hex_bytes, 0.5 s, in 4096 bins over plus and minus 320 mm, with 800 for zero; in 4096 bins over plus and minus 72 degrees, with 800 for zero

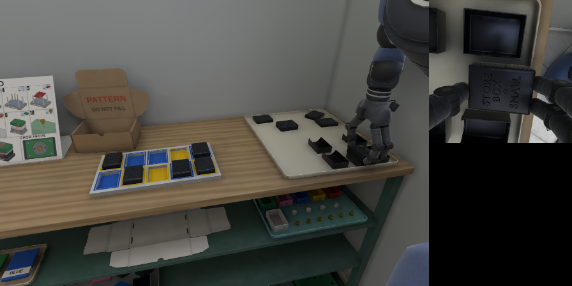R 469 446 717, 0 100 0, 21 0 -98, 72, tips 0 -48 176, 15 46 177, -15 46 178. Base. Camera 498, -1 49 87, 100 2 0

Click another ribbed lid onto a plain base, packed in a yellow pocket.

7FD7FE80080B802800A01800800800800800800800800800800800800
